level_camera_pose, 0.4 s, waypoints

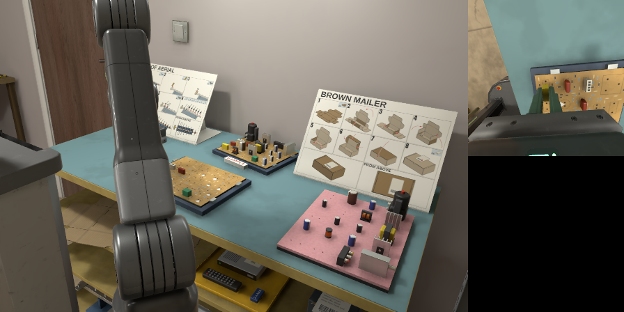R -242 507 1034, 0 100 0, 60 0 80, 11. Base. Camera 568, 1 41 91, 100 -3 0
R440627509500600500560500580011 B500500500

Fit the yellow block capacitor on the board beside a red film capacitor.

R439631509500600500560500580007
